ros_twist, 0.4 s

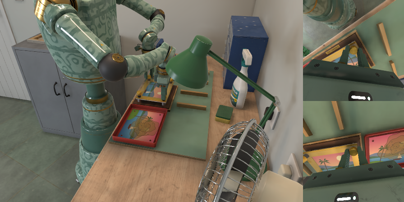R 400 -81 961, -1 1 -100, 4 -100 -1, 25. L 279 92 962, 0 -1 -100, 70 71 0, 25. Base. Camera 584 -968 1534, -22 80 -56, 97 26 -1

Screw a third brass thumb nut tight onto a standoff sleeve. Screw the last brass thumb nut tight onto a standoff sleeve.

right_twist: {linear: {x: 0.000, y: 0.001, z: 0.000}, angular: {x: -0.02, y: 0.01, z: -0.59}}
right_gripper: {position: 0.013}
left_twist: {linear: {x: 0.000, y: 0.001, z: 0.002}, angular: {x: 0.00, y: -0.01, z: -0.59}}
left_gripper: {position: 0.013}
cmd_vel: {linear: {x: 0.000, y: 0.000}, angular: {z: 0.000}}
